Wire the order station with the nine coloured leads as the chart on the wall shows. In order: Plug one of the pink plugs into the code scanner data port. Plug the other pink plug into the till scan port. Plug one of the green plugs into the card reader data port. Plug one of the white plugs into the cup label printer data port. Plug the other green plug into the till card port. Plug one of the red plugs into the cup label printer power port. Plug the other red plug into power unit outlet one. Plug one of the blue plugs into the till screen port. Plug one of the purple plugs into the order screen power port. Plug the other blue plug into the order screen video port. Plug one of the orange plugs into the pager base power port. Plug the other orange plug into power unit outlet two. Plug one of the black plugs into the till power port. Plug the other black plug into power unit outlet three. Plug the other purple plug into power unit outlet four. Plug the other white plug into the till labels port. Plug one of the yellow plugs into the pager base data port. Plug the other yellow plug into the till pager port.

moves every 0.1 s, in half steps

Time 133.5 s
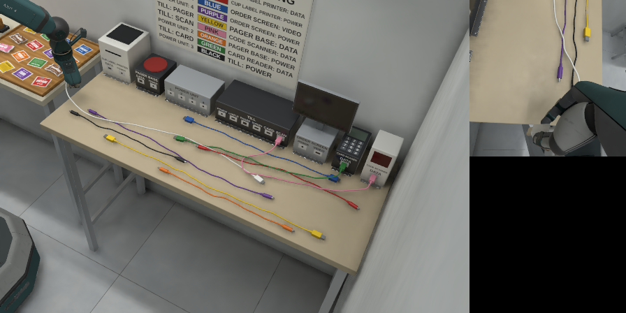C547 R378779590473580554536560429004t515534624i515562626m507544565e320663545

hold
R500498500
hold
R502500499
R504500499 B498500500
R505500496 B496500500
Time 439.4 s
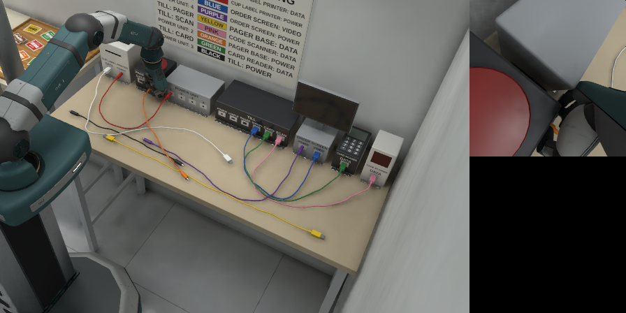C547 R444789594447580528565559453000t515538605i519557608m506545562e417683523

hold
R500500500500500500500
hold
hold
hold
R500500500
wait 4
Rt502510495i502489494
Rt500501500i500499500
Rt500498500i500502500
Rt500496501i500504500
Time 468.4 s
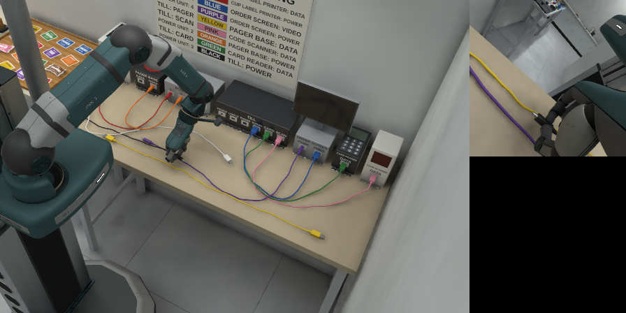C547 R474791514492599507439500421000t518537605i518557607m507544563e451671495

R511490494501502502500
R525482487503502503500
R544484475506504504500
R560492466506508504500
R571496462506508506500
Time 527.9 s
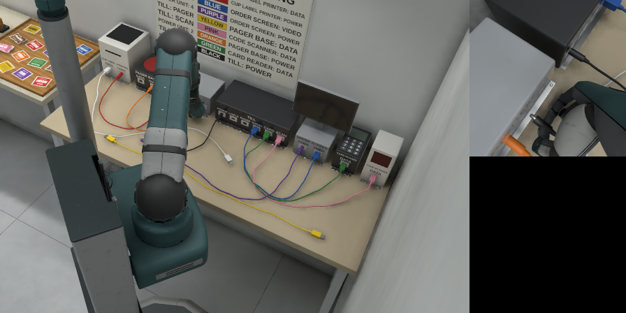C547 R478789571452568555567570474000t520535607i521556608m506545562e479668488

R505498509500502500500
R505498507
R504500505
R504500505
R502500506
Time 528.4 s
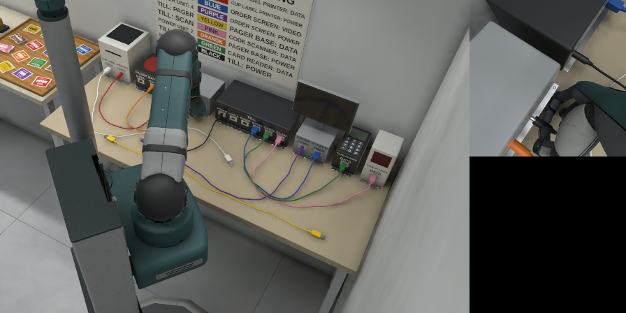C547 R479789573452568556567570473000t519535606i522555608m506545563e480669489

Rt502510496i499489492
R503498503t502512495i499487491
Rt503514493i501486489
Rt503516492i503484489
Rt504518490i504483487
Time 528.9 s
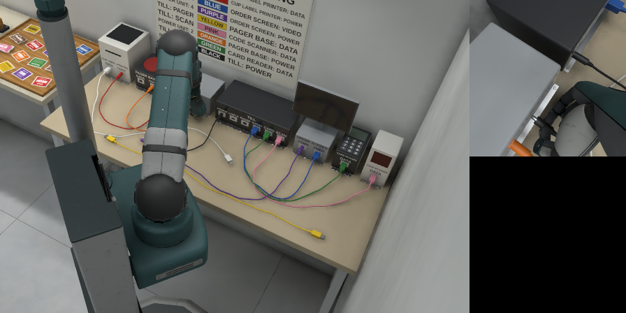C547 R480789573452568556567570473000t518535606i519555608m506545563e480669489

Rt504519489i505482486
hold
R501496504
hold
R503498508
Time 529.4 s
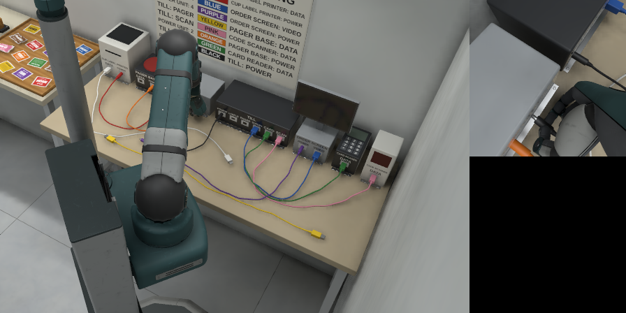C547 R480788573452568556567569473000t519536606i519555608m506545563e480669489

R503498509
R504498511500502500500
hold
hold
hold
R503498509
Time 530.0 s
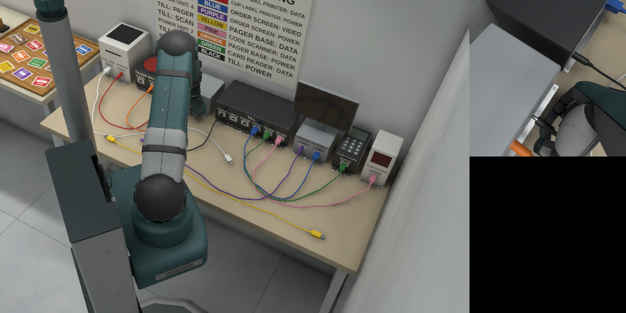C547 R480789573452568556566570472000t518536606i519555608m506545563e480669489

hold
R503498508
R499498504
R497498499500498500500
R495500493
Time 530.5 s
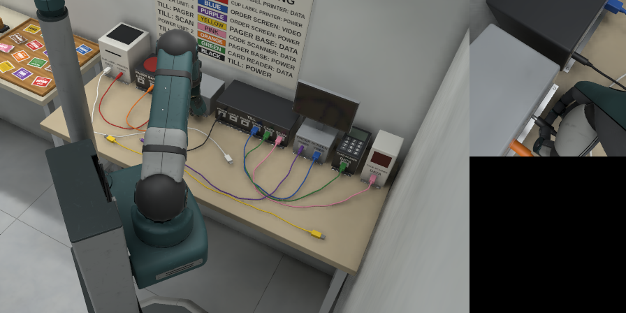C547 R480788572452568556567570473000t519536606i519555607m506545563e480668489

R495504493
R496506495t501516492i504484488
R497506497t501512495i503487491m500500499
R498506501t500507497i502491494
R501504502
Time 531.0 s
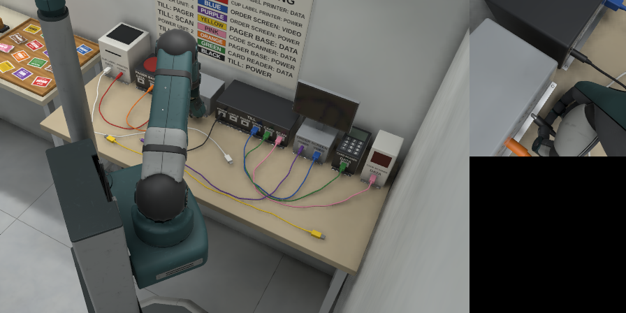C547 R479790572452568556567570473000t520535606i519555608m506545562e479669489

R503500503t500508497
R504500505
R505500507
R505500507
R505498507t501511495i502489492m500500501
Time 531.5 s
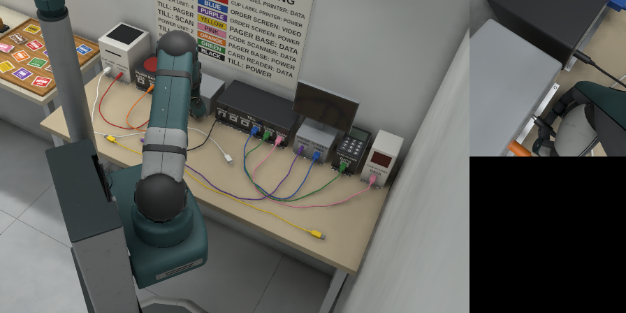C547 R479790573452568556567569473000t519535607i519555608m506545562e480670489

R505500507500502500500t502513494i503487491
Rt502515492i503485489
Rt502517491i502483487
Rt503519490i504482486
Rt504519489
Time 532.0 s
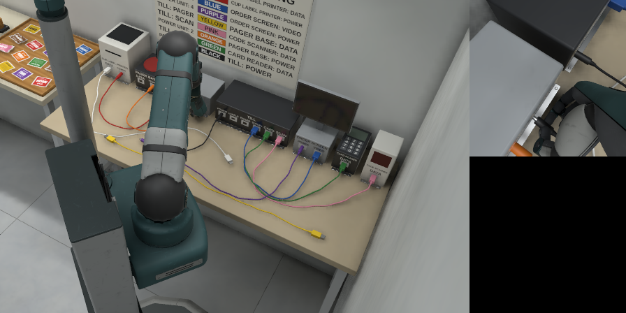C547 R480790573452568556566570473000t518535606i519555608m506545563e480670490

R503498503
hold
R506498506
R507498508
R508498510
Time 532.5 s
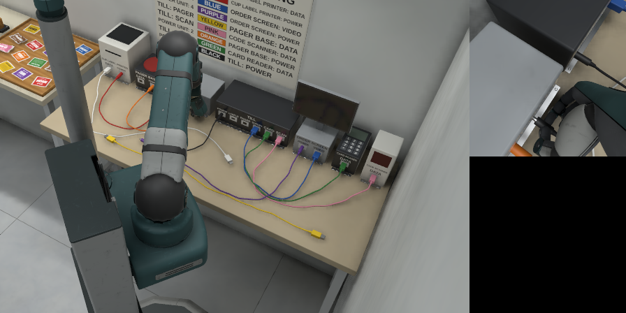C547 R480790573452568556567569473000t518535606i519555608m506545563e480670490

R507498512
R507498512
hold
hold
R503498509
R501498508t503520488i504482487
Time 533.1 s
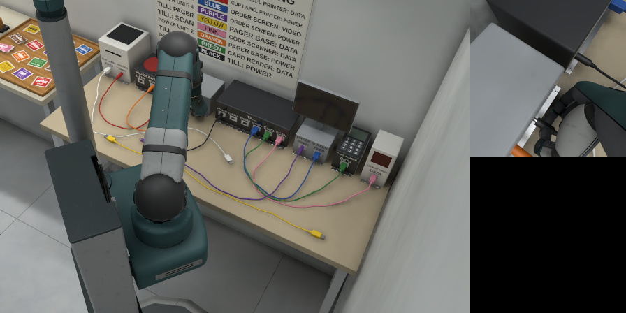C547 R481790574452568556567569473000t517535606i519555608m506545563e480670490

R501500508
R502502510
R503502508500502500500
R503500508
R503496508
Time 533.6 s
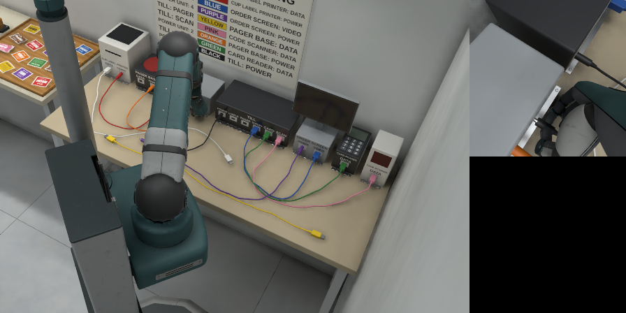C547 R481790574453568556566570472000t516536606i519555608m506545563e480671490

R503494508
R502494510
hold
R500494511
R500496511
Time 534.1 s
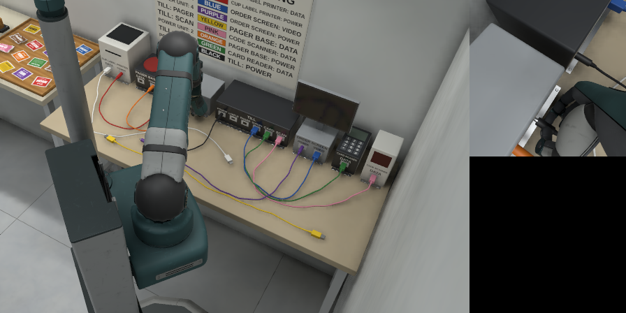C547 R480790574453568556566569472000t516536606i519556608m506545563e480670490

R500498513
R502502512
hold
R503502509
R504500511
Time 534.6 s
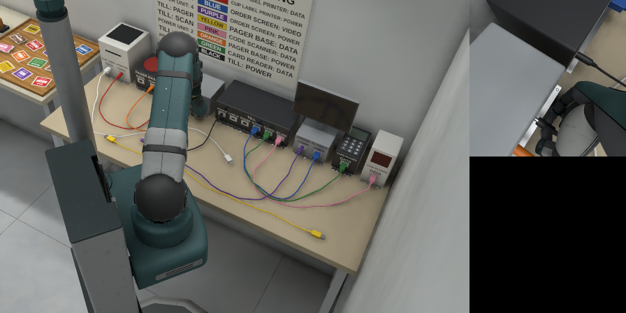C547 R480790574453568556566570472000t516536606i519556608m506545563e480671490

R504498511
R505498513
R507498514
hold
hold
hold
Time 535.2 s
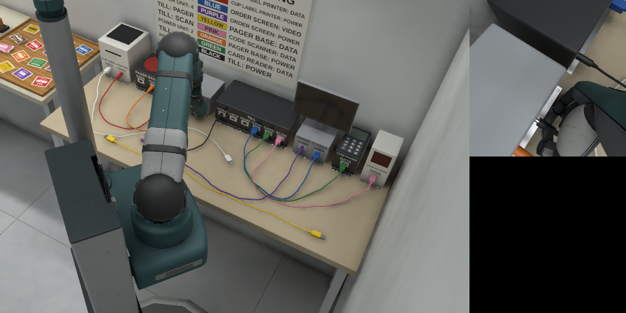C547 R481790574453568556566569472000t515536606i519556608m506545563e480671490

R502496510
R501496508
R500494506
R500492506
R500492506
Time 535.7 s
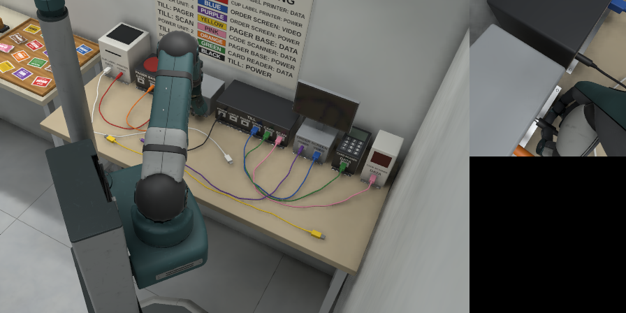C547 R481789574453568556566570472000t515536606i519556608m506545563e480670490

R500492506
R501492508
hold
R502494510
hold
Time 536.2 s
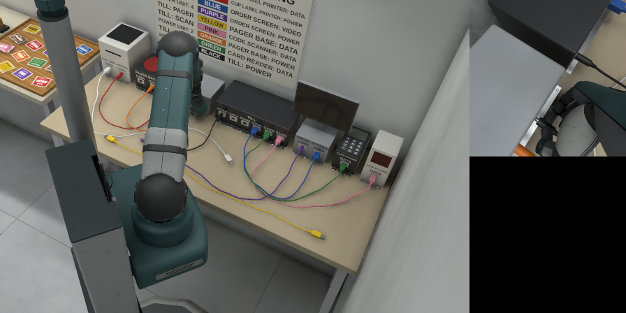C547 R480789574453568556566570471000t516537606i519556608m506545563e480670490

hold
R502494510502498499500
R502494512
R505494513
R505494515
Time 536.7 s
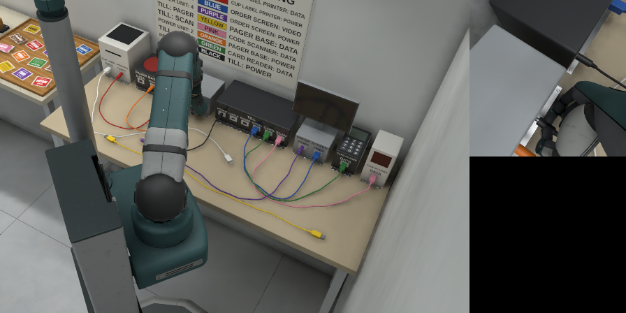C547 R481789574452568556566569472000t516536606i519556608m506545563e480670490

R505494515
R506494517
hold
R504494511502500499500
hold
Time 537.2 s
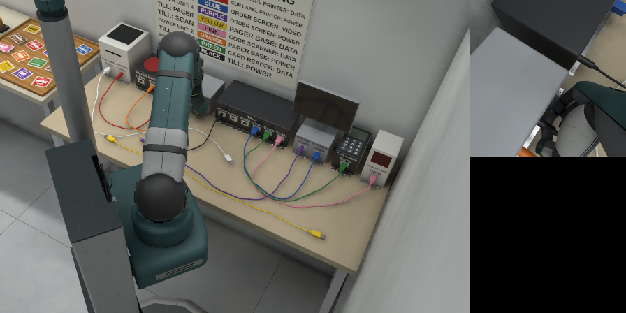C547 R481789575453568556566569472000t516536606i519556608m506545563e480671490

hold
R501500502500500500500
hold
R501500502
hold
R500500500t502519488i504481486
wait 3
Rt502513492i503486491
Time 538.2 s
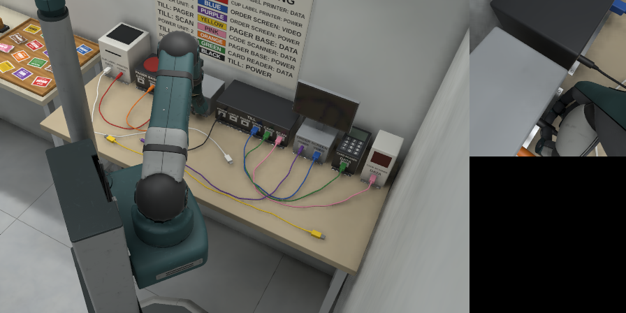C547 R481789575453568556566570472000t517536606i519556608m506545563e480671490

Rt501504498i501495498
Rt500499500i500501500
Rt500497500i500503500
Rt500495500i500506499
Rt500491501i499511499m500499505
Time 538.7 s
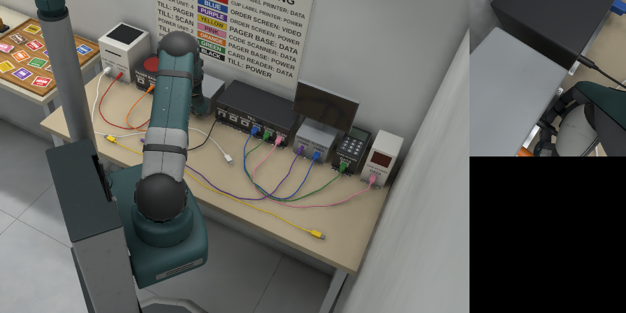C547 R481789575453568556566570472006t517532606i519560608m506545563e480670490

Rt500491501m500499506
Rt501497500i499505500m500500506
Ri499500500m500500506
Rm500500505
Rt500501500m500499505
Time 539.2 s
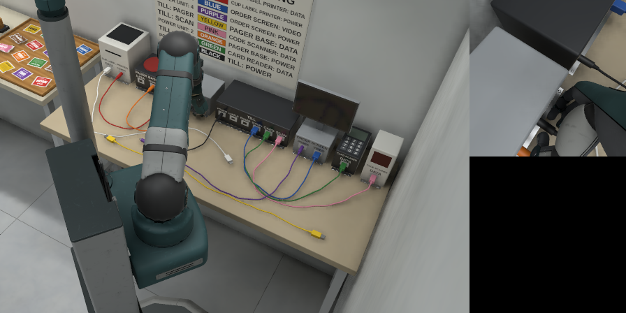C547 R481789575453568556566570472013t517527606i517567608m506544572e480671490

Ri500499500
hold
R502496499
R509482497502500499500
R510468488
R495464470501496497500
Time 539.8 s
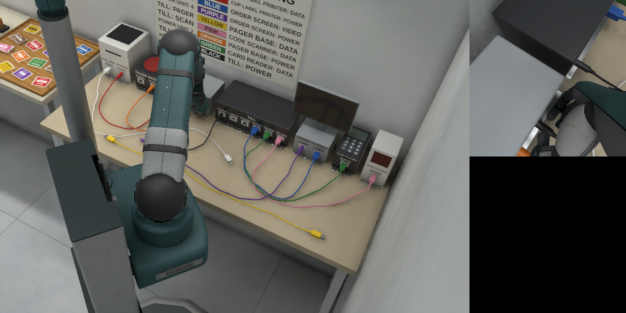C547 R482786575453567557566570472012t517528606i517566608m506543574e481667488

R474470452499490498500
R450480437499482498500
R434488428499478496500
R423490423499474496500
R420490420499474496500
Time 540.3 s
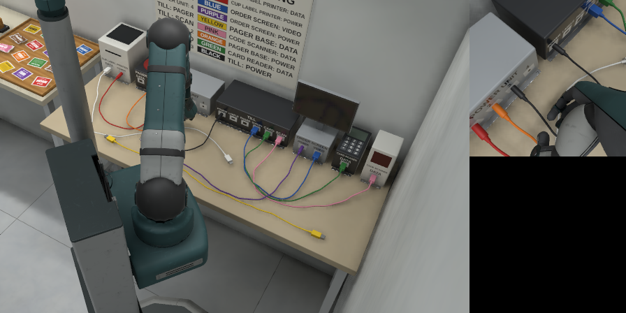C547 R469780557446569548572568484012t517528606i517566608m506543574e475655480

R420492420501472497500
R422492424501472497500
R429492432499474496500
R438494440499476498500
R446496451499480498500
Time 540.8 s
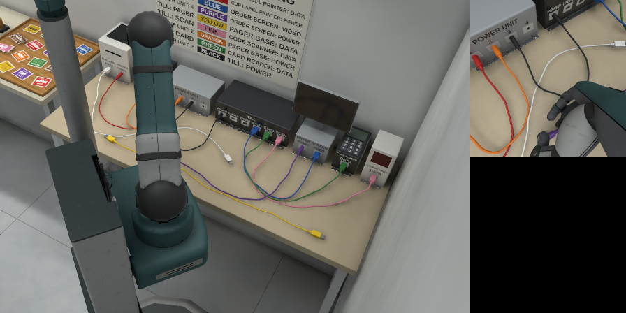C547 R450778537438570535575566502012t517528606i517566608m506543574e467647471

R459498462499484498500
R475498479
hold
hold
R497500499
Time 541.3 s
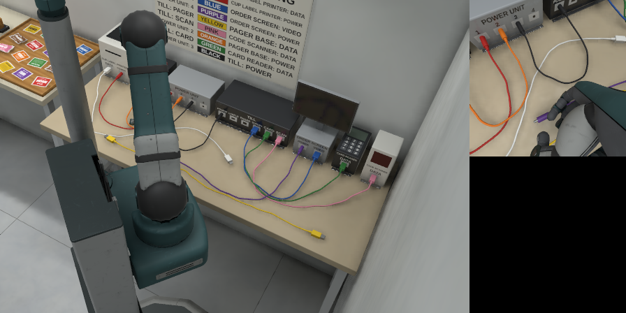C547 R444778532436571530575565508012t517528606i517566608m506543574e464646469

hold
hold
R497500499
hold
hold
hold
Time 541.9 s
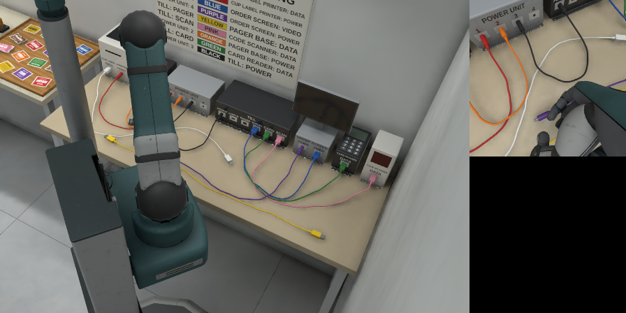C547 R444778532436571530575565507012t517528606i517566608m506543574e464646469

B500500497
B500500489
B500500479
B500500468
R503500501 B500500458
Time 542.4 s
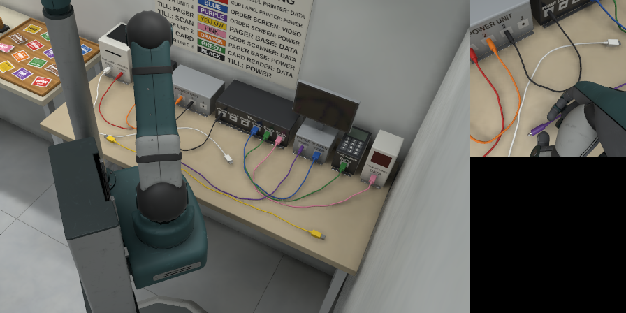C547 R453778533438571535576565502012t517528606i517566608m506543574e467646469

B500500449
R502500499 B500500440
B500500434
B500500428
B500500424
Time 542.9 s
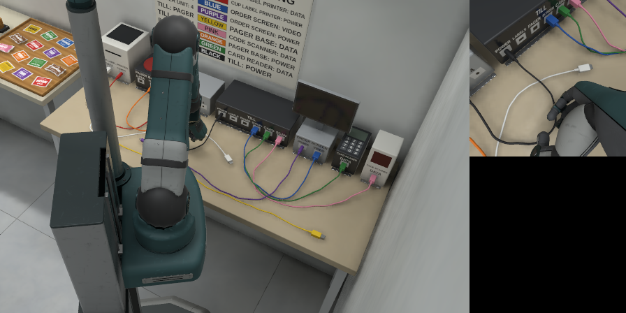C547 R483778531448571548574565484012t517528606i517566608m506543574e481646466

B500500422
R502498499 B500500420
B500500420
B500500421
B500500424
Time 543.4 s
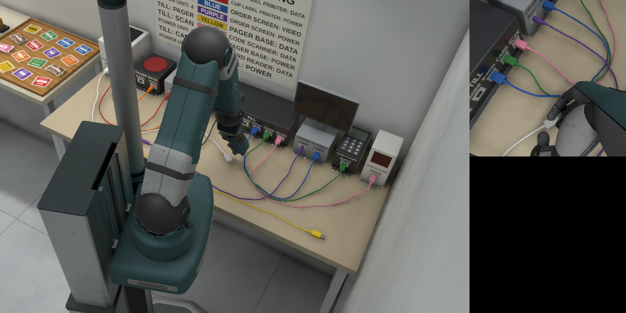C547 R519778519465571561566565463012t517528606i517566608m506543574e497646458

B500500429
B500500435
B500500442
R498500501 B500500450
B500500459
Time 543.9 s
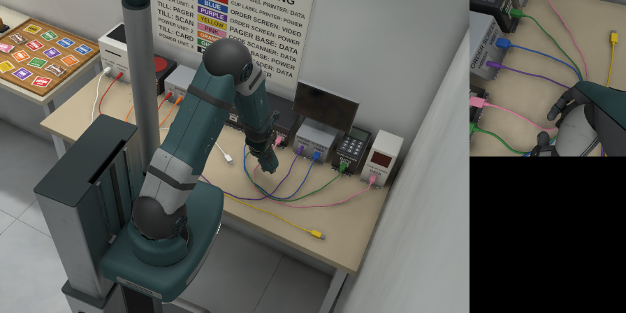C547 R542778504479571568556565449012t517528606i517566608m506543574e508646448

B500500469
B500500479
B500500490
R498500501 B496500497
B487500500
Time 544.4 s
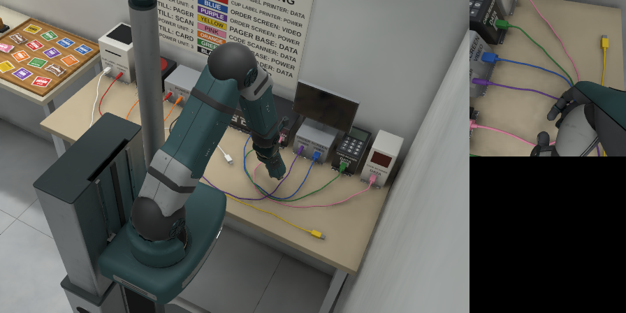C547 R546778500483570569553566446012t517528606i517566608m506543574e510646445

B474500501
B462500501
B452500501
B444500501
B439500500
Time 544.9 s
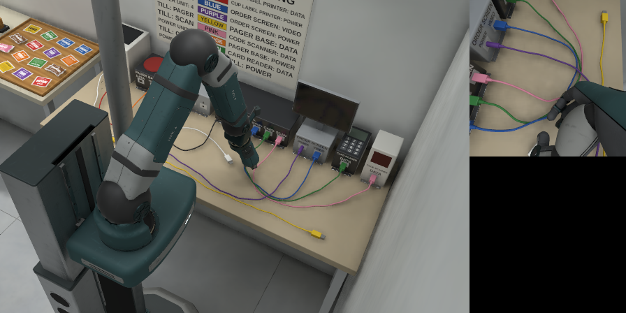C547 R524778511483571569553565446012t517528606i517566608m506543574e490646455

B436500500
B435500500
B437500500
B442500500
B449500500
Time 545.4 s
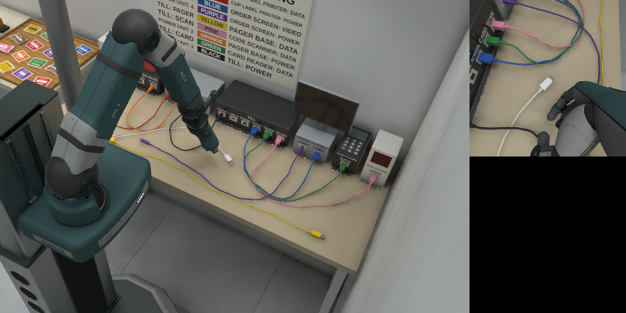C547 R494778526483571569553565446012t517528606i517566608m506543574e460646470

B458500500
B469500500
B482500500
hold
hold
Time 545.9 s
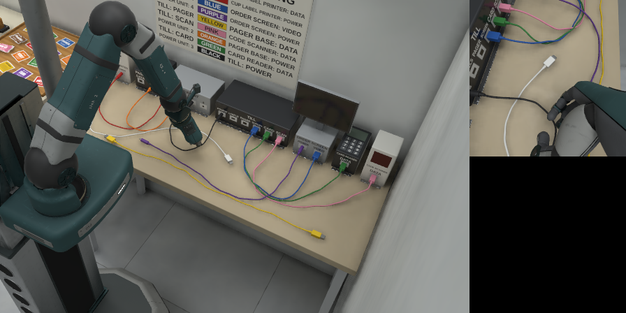C547 R484778531483571569553565446012t517528606i517566608m506543574e448646476

hold
hold
R485502499499478492500
R474504499500454483500
R468506499499444479500
